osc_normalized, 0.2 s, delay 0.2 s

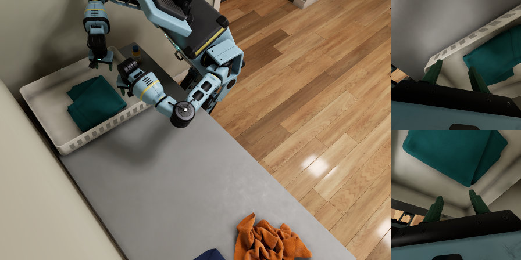R 499 -160 188, -4 -19 -98, 77 -63 9, 60. L 469 69 187, -1 -12 -99, 77 -63 7, 62. Base. Camera 822 974 1367, -35 -40 -84, -81 58 6

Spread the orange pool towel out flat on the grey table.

[-0.019, 0.060, 0.064, 0.030, -0.023, -0.208, -0.15, -0.007, 0.086, 0.065, 0.022, -0.010, -0.211, -0.18, 0.000, 0.000, 0.000]
